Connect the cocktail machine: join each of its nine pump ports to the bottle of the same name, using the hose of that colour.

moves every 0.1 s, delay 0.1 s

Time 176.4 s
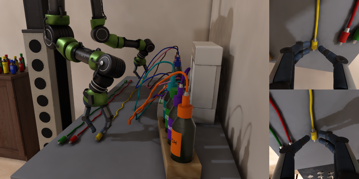C516 R468585421507599488597490478022t500480645i512519646m488519646e419507480 L514584624512599508403510523022t500520646i512481647m488481647e448507583

R499515501500500502500 L500516499
R498510500 L499511500
L499506500
R499502500
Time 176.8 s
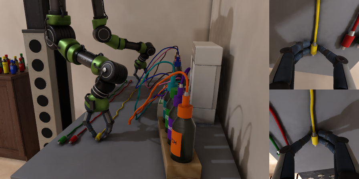C516 R468590422504599488597493478022t500480645i512519646m488519646e421507478 L515590623509599509403507522022t500520646i512481647m488481647e450507584

Rt500499501 Lt500501500
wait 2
Rt500503501i500496500m500496500 Lt500496500i500505500m500505500
R500503500 L499502500
Rt500504500i500496500m500496500 Li500505500m500505500
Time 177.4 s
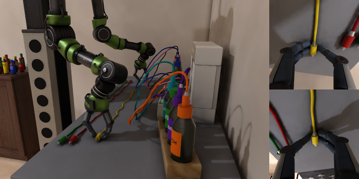C516 R468590422504599488597494478020t500481645i512519646m488519646e421507478 L514590624509599509403507522020t500519645i512482647m488482647e450507584

Rt500505500i500495500m500496500 Lt500496501i500505500m500505500
Rm500496500 Lt500501500i500501499m500501499
Rt500502500i500495500m500501500 Lt500496498i500504498m500504498
Ri500499499m500499499 Lt500492496i500507497m500507497
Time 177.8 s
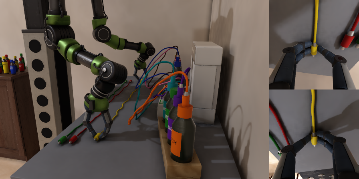C516 R468590422504599488597494478014t500484645i512514647m488515647e421507478 L514590624509599509403507522014t500516646i512485647m488485647e450507584

Rt500506497i500496498m500495498 Lt500489496i500509497m500509497
Rt500511496i500493497m500492497 Li500508497
Rt500512495i500492497m500491497 L501500499
R501498499500500498500t500510496 L500496499t500491497
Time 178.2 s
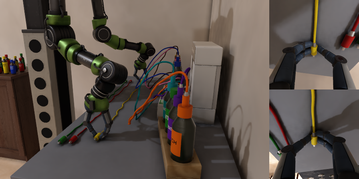C516 R468591422504599488597494478012t500485645i512513646m488514646e422507478 L514591624509599509403507522012t500515644i512487646m488486646e450507584

R500492500500500497500 L500491499499500499500
R500486502499500495500 L499485498499500498500t500493498i500506498m500507498
R499481504499500493500 L498480497499500497500t500495498i500504498m500506498
R499479507498500492500 L496479495499500496500
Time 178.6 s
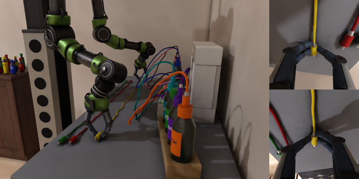C516 R469589422506599488597492478011t500485644i512512646m488514646e421507479 L515589623510599509403508522011t500515644i512487646m488486646e450507583

R499480507498500492500 L496479494499500496500t500494498
R500485506 L496485494
hold
R500497502 L499496498500500499500
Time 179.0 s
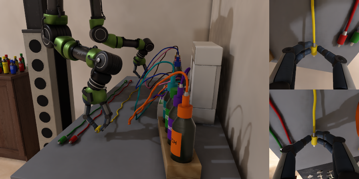C516 R469583424514598486596484478011t500485644i512512646m488514646e416506483 L514583622514599508403512522012t500515644i512487646m488486646e445507582

hold
hold
L499500500
R498499500501499500500 L498500500
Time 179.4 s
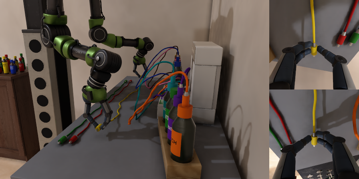C516 R469582424514598486596483478011t500485644i512512646m488514646e415506484 L514582621514599508403512522012t500515644i512487646m488486646e444507581

R494497501503495500500 L493499499498500499500
R489494501505491500500 L486497498496499497500
R484490502508486500500 L479495497493499496500
R482485502510483499500 L474493496491498494500
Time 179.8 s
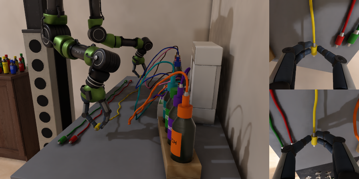C516 R467582424515598490597483483011t500485644i512512646m488514646e415506485 L512582621516599506403514521012t500515644i512486646m488486646e443507581

R482480502512480498500 L470491494490498494500
R484474502513479496500 L469488493489498492500
R490467502513478493500 L471484492488497491500
R497460501512478489500 L475480491488497490500
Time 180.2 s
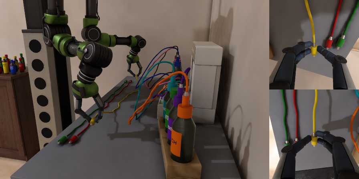C516 R462575425518598506598482501011t500485644i512512646m488514646e415505488 L503579619522597496404523517012t500515644i512486646m488486646e435507576

R506454502510479485500 L481476491487495489500
R514449503508480482500 L487473491487494488500
R523446506506481479500 L494470493486493486500
R530444509505482477500 L501467495487493485500
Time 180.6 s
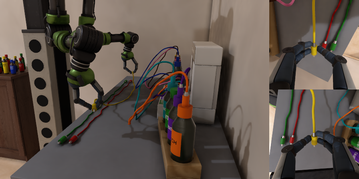C516 R465562426530593521592466519011t500485644i512512646m488514646e417505490 L498572616534593484407536508012t500515644i512487646m488486646e429506570

R536444514504482475500 L507466498487492484500
R539445518504483474500t500509497m500491497 L512465501487492483500
R542447525504483474500 L517465503488491483500
R544449532505483475500 L520465505488491482500
